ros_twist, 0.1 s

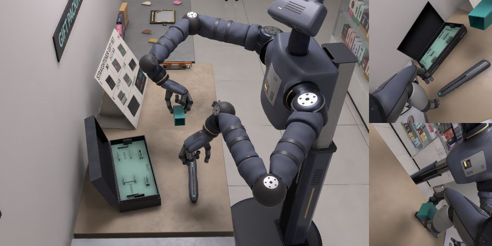R 458 -82 1059, 0 35 -94, -100 1 0, 35, tips 15 22 124, 24 72 126, 6 72 125, -10 43 56, -22 41 51. L 426 183 1037, -9 14 -99, -99 11 10, 48, tips 15 -15 124, 24 -77 126, 6 -78 125, -10 -40 66, -21 -40 60. Base. Camera 624 1247 2112, -11 -76 -64, -99 14 1

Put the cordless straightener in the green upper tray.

right_twist: {linear: {x: 0.034, y: 0.004, z: 0.055}, angular: {x: 0.00, y: 0.00, z: 0.00}}
right_gripper: {position: 0.021}
right_thumb: {thumb_x: 0.000, thumb_y: 0.000, thumb_z: 0.000}
right_index: {index_x: 0.000, index_y: 0.000, index_z: 0.000}
right_middle: {middle_x: 0.000, middle_y: 0.000, middle_z: 0.000}
right_ring: {ring_x: 0.000, ring_y: 0.000, ring_z: 0.000}
right_little: {little_x: 0.000, little_y: 0.000, little_z: 0.000}
left_twist: {linear: {x: 0.007, y: -0.145, z: -0.205}, angular: {x: 0.25, y: -0.26, z: -0.04}}
left_gripper: {position: 0.047}
left_thumb: {thumb_x: 0.001, thumb_y: 0.009, thumb_z: 0.000}
left_index: {index_x: 0.000, index_y: -0.009, index_z: 0.000}
left_middle: {middle_x: 0.010, middle_y: -0.003, middle_z: 0.000}
left_ring: {ring_x: 0.000, ring_y: 0.000, ring_z: 0.000}
left_little: {little_x: 0.000, little_y: 0.000, little_z: 0.000}
cmd_vel: {linear: {x: 0.000, y: 0.000}, angular: {z: 0.00}}
